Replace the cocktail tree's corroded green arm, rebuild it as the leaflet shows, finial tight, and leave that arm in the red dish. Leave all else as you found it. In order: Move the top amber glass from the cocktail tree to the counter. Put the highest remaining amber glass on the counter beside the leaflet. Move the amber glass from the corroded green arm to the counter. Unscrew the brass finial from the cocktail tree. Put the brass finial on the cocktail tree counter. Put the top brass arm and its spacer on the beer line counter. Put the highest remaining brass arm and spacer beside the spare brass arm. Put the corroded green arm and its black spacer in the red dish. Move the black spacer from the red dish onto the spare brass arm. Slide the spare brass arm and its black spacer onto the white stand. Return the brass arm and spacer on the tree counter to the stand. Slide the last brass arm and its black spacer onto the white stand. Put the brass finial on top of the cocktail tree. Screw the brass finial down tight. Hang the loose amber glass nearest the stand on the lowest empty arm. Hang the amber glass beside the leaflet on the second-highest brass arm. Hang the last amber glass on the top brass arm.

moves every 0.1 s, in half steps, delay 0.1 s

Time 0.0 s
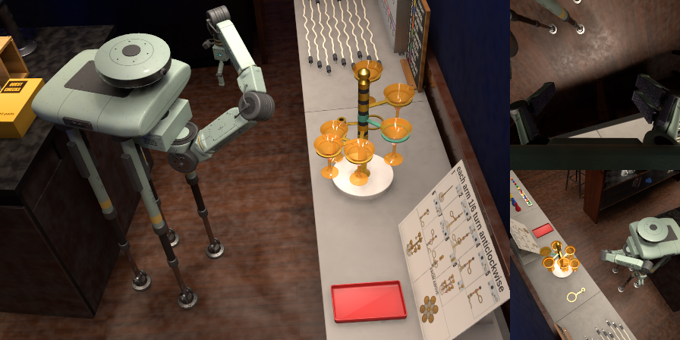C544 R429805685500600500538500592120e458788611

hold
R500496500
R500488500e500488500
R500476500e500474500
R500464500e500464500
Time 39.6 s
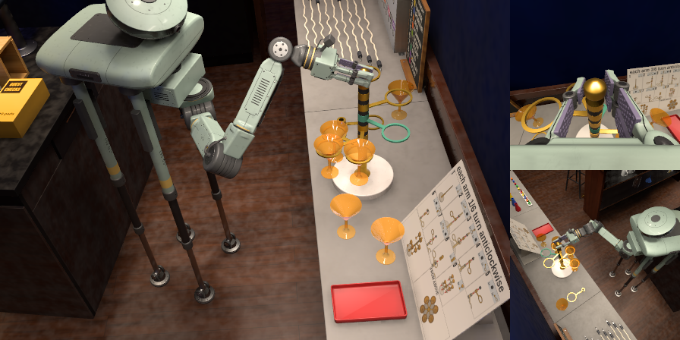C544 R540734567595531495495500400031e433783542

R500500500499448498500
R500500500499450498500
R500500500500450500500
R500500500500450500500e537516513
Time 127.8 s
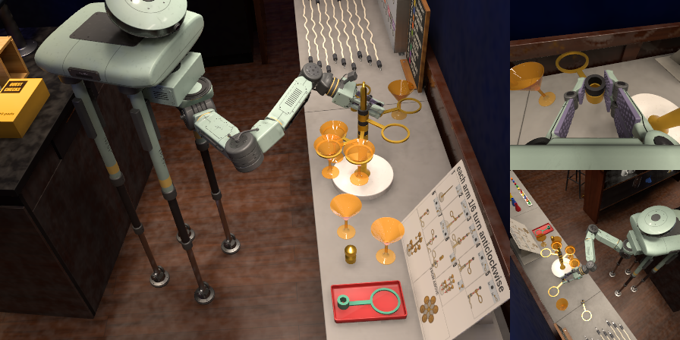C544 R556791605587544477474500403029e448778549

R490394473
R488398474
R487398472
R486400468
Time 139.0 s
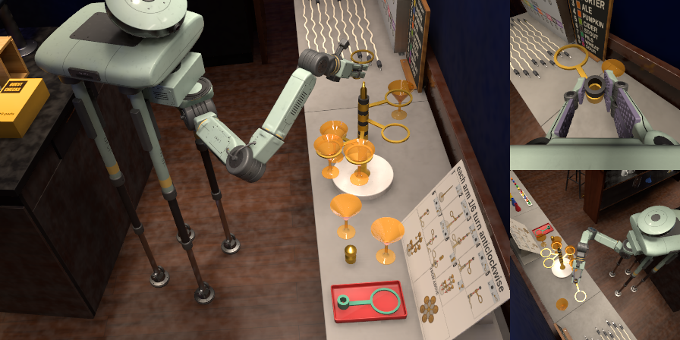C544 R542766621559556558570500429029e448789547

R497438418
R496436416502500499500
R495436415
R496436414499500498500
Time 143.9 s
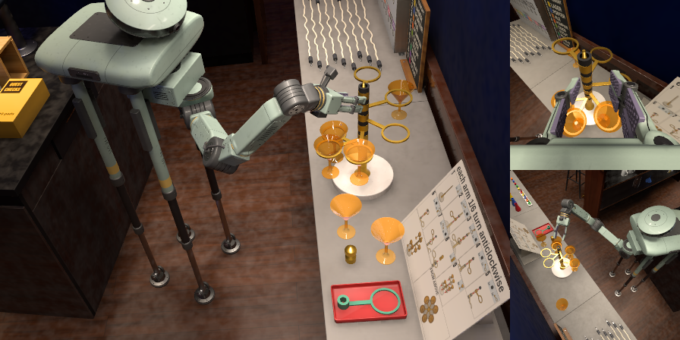C544 R525747543569551551560498420049e428782539

R459558423502518493500
R459560421502520493500
R461558422502520493500
R458560422502518496500
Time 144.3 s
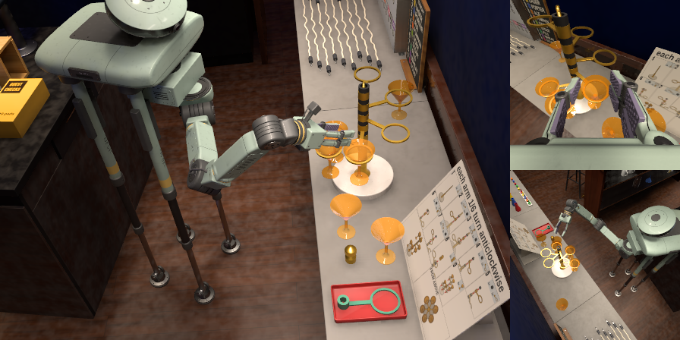C544 R517758528577547542549497413049e415796536

R458560422502518496500
R459560421502520493500
R461562422502520493500
R469566426502520493500
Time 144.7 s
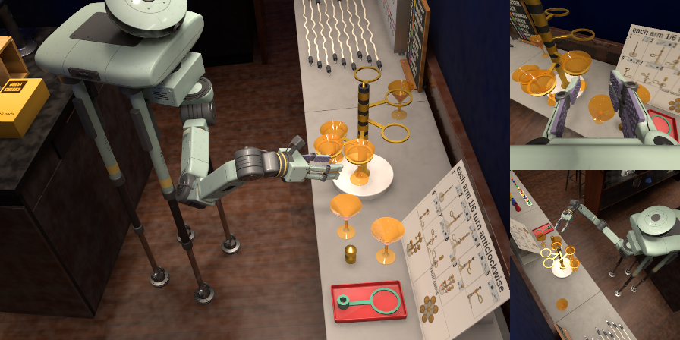C544 R507771511585542531536497407049e404808536

R478576429502522493500
R491584437502522493500
R503588446502522493500
R517592455502522493500
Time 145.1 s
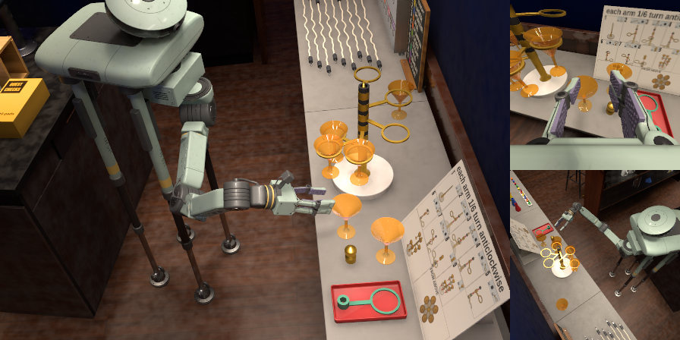C544 R504791495592536516518498402049e399822539

R527594463504522495500
R532590472504520495500
R532582479502518493500e512562526
R527562486501514494500e514550522
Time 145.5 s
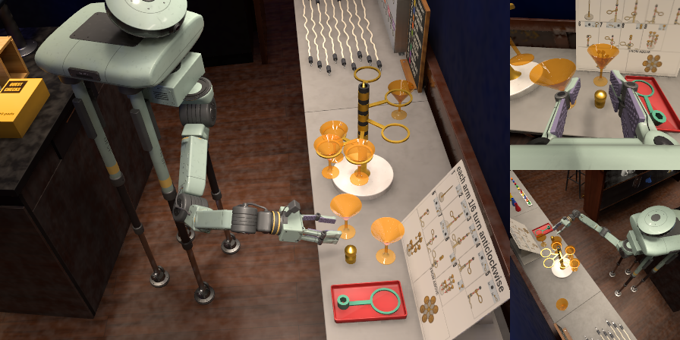C544 R510810488595532503503500400049e399837544

R519542491500508497500
R508520494500504500500
hold
hold
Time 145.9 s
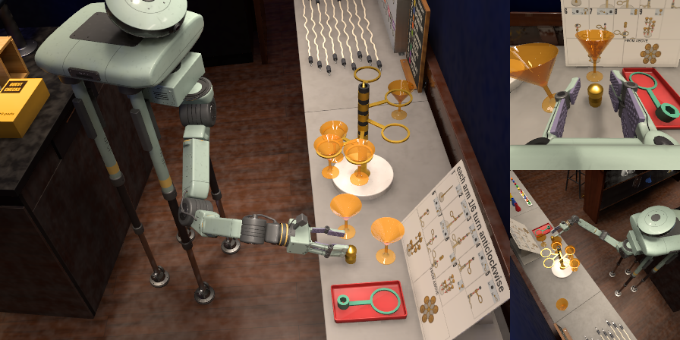C544 R513816487595531499499500400049e401841546

hold
R510512500
R520526500
R530538500
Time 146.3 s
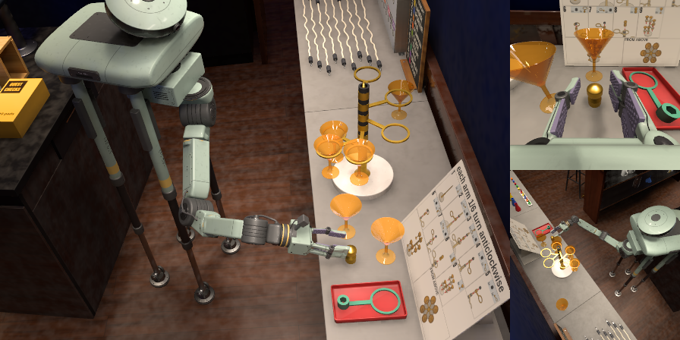C544 R515819487595531499499500400049e402841546

R533540501
R529534499
R519526499
R511514502
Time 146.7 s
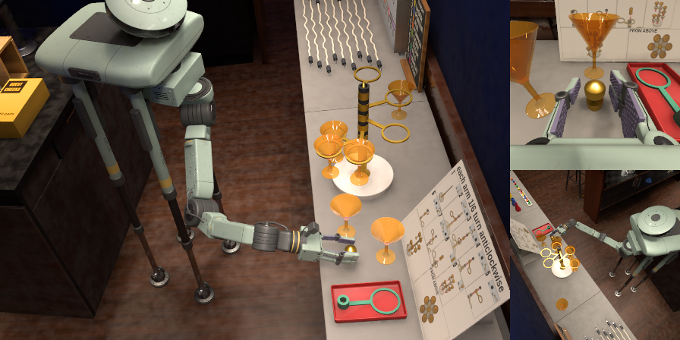C544 R521826487595531499499500400049e405843547

hold
R500500500
hold
R499500498500502500460
R500500500500500500460
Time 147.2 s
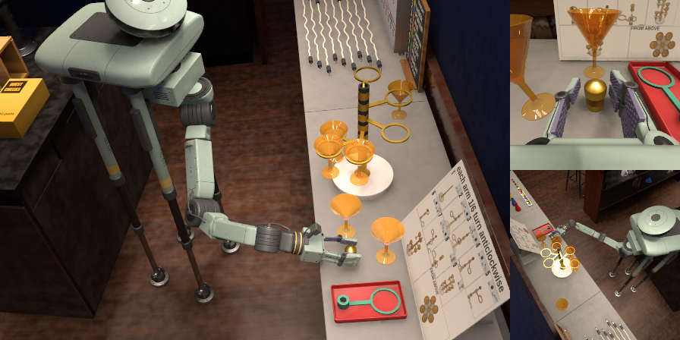C544 R521827487595531499499500400047e406844547

R500500500500500500460
R500500500500500500460
R500500500500500500466
hold
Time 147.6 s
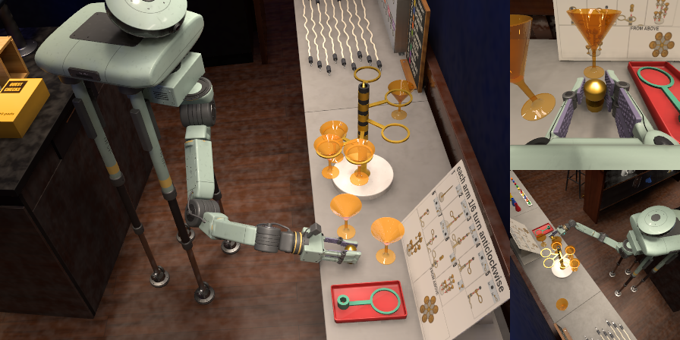C544 R521827487595531499499500400032e406844547

hold
hold
R500498500
R500490500
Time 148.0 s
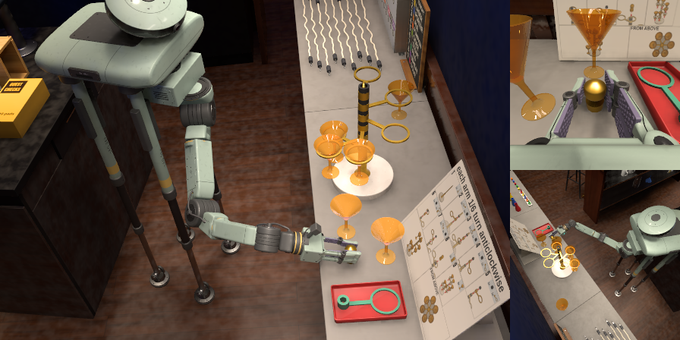C544 R521827487595531499499500400031e406844547

R500478500
R500468500
R498464501
R498468501
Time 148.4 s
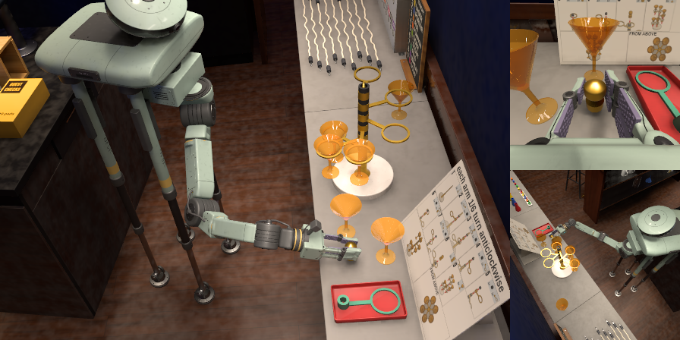C544 R522821487595531499499500400031e406841546

R499474498
R499486498
R500494500
hold
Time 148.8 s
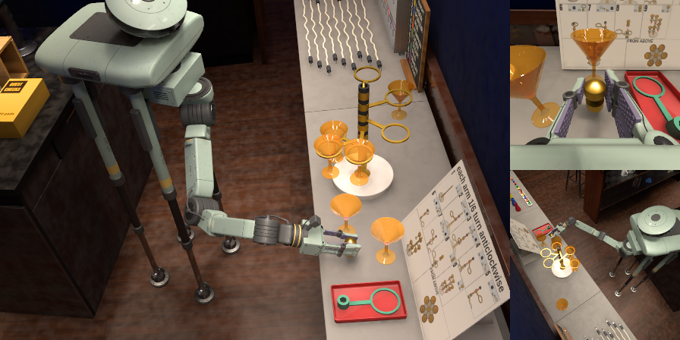C544 R522818487595531499499500400031e406839545

hold
R494480505500498500500
R484458509500494500500
R475430513500490500500
R469412518500488500500
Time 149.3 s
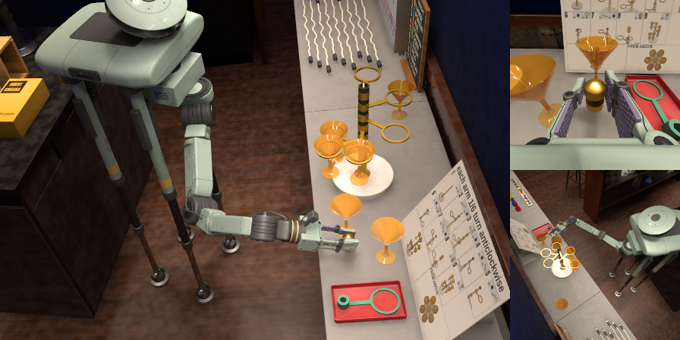C544 R518809489595531503503500400031e405835543

R469404522500486500500
R472400526500484500500
R479400535500484500500
R486400545500484500500
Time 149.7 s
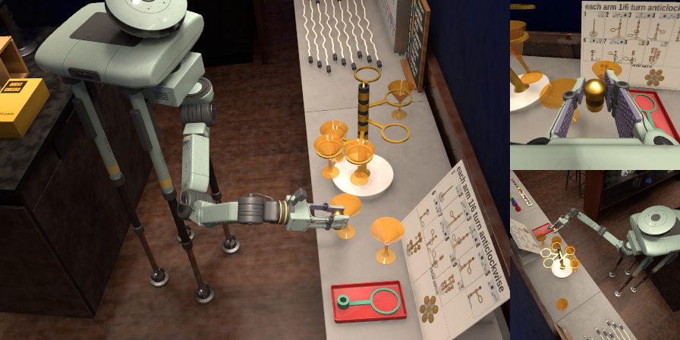C544 R512785496594531515516500401031e404822538

R497406554500484500500
R506408560502482499500
R518418566502484499500
R525424571499484498500
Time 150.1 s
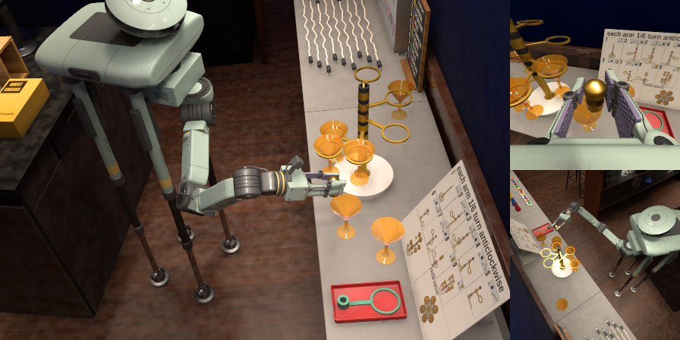C544 R514768508592531525527500404031e407810536

R529430578499484498500
R532434578500486500500
R536432580500486500500
R536432580500486500500
